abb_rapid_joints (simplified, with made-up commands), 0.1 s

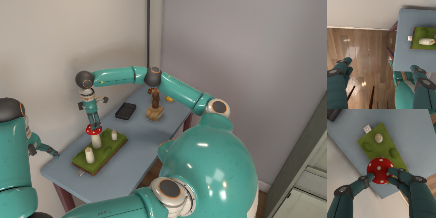R joints 116 29 -76 62 -76 97 88, 526 14 177, 0 1 -100, -88 48 0, 30, tips 0 -25 145, 12 22 146, -12 23 146. L joints 111 86 -67 93 -69 111 -53, 430 349 279, 1 0 -100, 0 -100 0, 126, tips 0 75 145, 12 -74 147, -12 -74 147. Torso joints 469. Base. Camera -100 548 865, 36 -71 -61, -88 -48 5
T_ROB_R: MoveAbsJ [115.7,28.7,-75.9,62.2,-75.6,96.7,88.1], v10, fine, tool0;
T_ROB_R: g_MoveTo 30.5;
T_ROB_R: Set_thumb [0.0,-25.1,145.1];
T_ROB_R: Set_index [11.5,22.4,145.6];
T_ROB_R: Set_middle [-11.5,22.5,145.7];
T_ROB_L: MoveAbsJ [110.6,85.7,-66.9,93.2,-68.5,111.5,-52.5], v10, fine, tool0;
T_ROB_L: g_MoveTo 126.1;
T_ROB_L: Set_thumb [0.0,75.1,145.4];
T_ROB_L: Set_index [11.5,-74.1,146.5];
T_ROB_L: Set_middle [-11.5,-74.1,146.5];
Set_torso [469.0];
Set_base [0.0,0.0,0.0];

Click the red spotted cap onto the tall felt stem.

T_ROB_R: MoveAbsJ [114.9,28.5,-76.6,62.7,-76.4,96.0,88.3], v150, fine, tool0;
T_ROB_R: g_MoveTo 15.1;
T_ROB_R: Set_thumb [0.0,-19.1,143.8];
T_ROB_R: Set_index [11.5,16.8,145.2];
T_ROB_R: Set_middle [-11.5,17.8,145.4];
T_ROB_L: MoveAbsJ [111.2,85.6,-66.6,92.7,-68.6,111.9,-52.6], v50, fine, tool0;
Set_torso [467.1];
